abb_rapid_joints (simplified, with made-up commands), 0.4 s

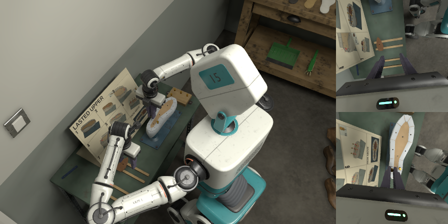R joints 106 4 -93 83 -74 91 -26, 429 45 166, 0 -1 -100, -97 -25 0, 9. L joints 105 74 -85 131 106 -101 -17, 320 293 167, 0 -1 -100, -97 -25 0, 56. Torso joints 305. Base. Camera -216 607 1359, 41 -43 -81, -71 -70 1
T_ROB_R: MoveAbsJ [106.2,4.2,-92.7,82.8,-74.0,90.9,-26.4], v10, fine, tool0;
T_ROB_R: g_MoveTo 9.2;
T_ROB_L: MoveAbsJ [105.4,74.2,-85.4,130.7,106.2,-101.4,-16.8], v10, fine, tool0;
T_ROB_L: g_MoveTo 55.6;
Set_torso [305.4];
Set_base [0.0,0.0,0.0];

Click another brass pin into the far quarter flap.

T_ROB_R: MoveAbsJ [104.5,4.8,-93.8,84.4,-75.7,88.8,-26.3], v50, fine, tool0;
T_ROB_R: g_MoveTo 0.2;
